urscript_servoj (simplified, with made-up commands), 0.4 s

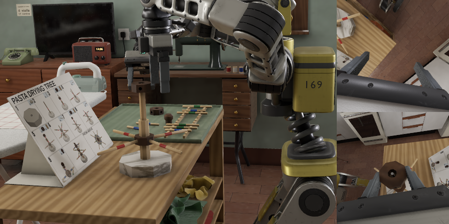R joints 107 33 -100 96 -40 51 -50, 434 33 1067, -10 76 -64, 99 14 0, 58. L joints 5 117 22 115 -53 101 -122, 300 345 1135, 0 0 -100, -42 91 0, 110. Torso joints 380. Base. Camera -19 1634 1391, 22 -95 -24, -98 -22 -4
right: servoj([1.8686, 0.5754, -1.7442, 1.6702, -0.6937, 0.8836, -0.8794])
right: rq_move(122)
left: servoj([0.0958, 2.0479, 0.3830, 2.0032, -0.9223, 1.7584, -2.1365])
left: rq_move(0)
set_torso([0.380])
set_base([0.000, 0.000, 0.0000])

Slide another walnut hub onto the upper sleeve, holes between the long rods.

right: servoj([1.7699, 0.5799, -1.7788, 1.6974, -0.7555, 0.8027, -0.9243])
right: rq_move(145)
set_base([0.000, 0.000, 0.0002])
